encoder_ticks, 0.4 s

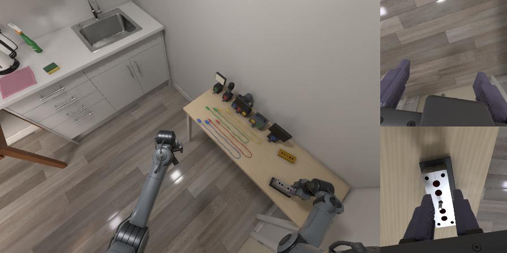R joints -11 6 68 73 -40 -70 -73, 130 -604 102, 0 -1 -100, -69 73 -1, 29. L joints 12 -6 -29 82 11 -96 18, 462 36 244, 0 0 -100, 0 -100 0, 94. Torso joints 786. Base. Camera 220 -13 1038, 42 -9 -90, -22 -98 0
1920,2121,2821,2879,1597,1254,1219,29,2190,1984,1722,2984,2176,956,2252,94,786,0,0,2048

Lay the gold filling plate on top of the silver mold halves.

2039,2136,2925,2966,1480,1059,1245,74,2191,1984,1722,2983,2176,956,2252,94,786,0,0,2048
